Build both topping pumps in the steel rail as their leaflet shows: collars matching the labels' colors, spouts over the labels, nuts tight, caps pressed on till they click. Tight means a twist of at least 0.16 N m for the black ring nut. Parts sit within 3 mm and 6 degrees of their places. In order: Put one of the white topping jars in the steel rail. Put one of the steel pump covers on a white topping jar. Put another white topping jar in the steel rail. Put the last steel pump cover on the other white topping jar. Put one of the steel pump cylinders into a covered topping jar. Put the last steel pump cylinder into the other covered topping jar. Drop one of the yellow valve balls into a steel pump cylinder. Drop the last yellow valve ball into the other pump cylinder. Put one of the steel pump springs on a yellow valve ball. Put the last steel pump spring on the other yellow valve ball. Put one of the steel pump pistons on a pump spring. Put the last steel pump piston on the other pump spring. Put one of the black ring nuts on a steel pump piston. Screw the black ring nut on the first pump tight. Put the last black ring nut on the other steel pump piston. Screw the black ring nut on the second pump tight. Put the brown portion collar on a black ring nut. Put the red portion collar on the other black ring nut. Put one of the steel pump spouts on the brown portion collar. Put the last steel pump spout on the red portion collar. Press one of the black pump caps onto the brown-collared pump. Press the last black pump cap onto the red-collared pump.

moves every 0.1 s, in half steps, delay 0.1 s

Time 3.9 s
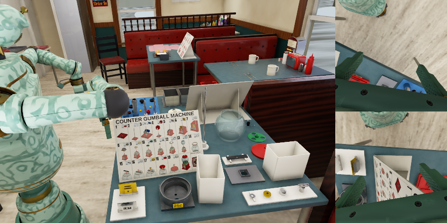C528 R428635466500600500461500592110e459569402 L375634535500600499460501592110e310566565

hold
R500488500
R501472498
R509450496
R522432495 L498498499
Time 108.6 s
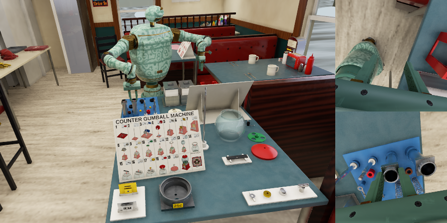C528 R435659602500600500401500489030e388598656 L567651735500600500512500401056e589601804

R499474502
R499450502
R499440502
R501444503
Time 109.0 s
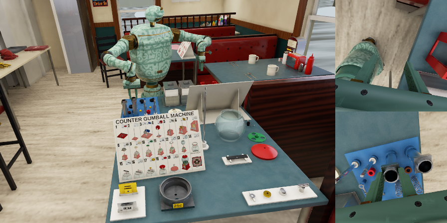C528 R435655602500600500401500489030e387596656 L567651735500600500512500401056e589601804

R501444503
R502440504
R511420512
R528400522
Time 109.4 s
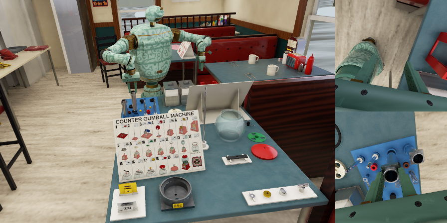C528 R435643602500600500401500489030e387591656 L567651735500600500512500401056e589601804

R553398540
R576416556
R595442571
R605468577
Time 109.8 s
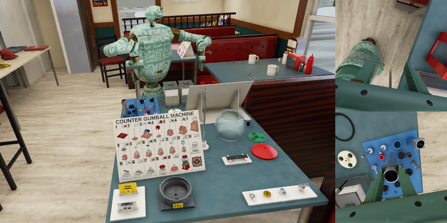C528 R443626608500600500401500489030e390583654 L567651735500600500512500401056e589601804

R609486582
R609494582
R607496581
R610496580500498500500
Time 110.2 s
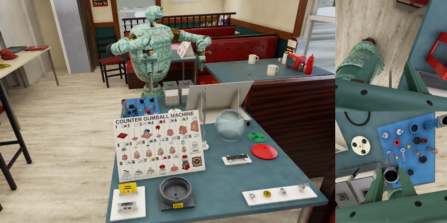C528 R465620623500600500401500489030e402582651 L567651735500600500512500401056e589601804

R610496580
R609496582
R609496582
R607496581
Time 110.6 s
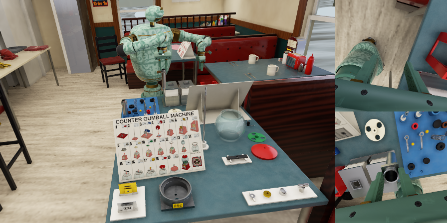C528 R488620639500600500401500488030e421583650 L567651735500600500512500401056e589601804

R608496579
R608496579500500500500
R602496575e601482542
R591496569e586484544
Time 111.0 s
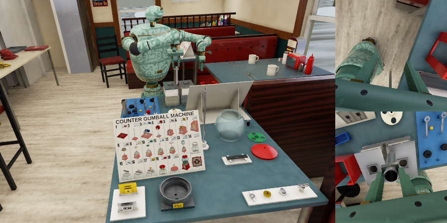C528 R513619658499600500401499488030e444582655 L567651735500600500512500401056e589601804

R569496552e566490538
R548498537
R523498516
R507498504
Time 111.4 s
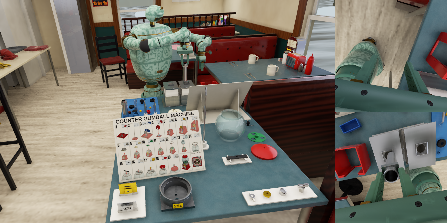C528 R528619668499600500401499488030e459579664 L567651735500600500512500401056e589600804

R500498500
hold
hold
hold
R500500500
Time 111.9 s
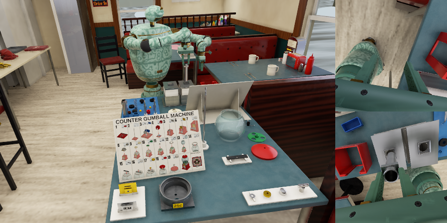C528 R530619670500600500401500488030e460579664 L567651735500600500512500401056e589600804

R502502501
R502506501
R503506499500502500500
R501506498
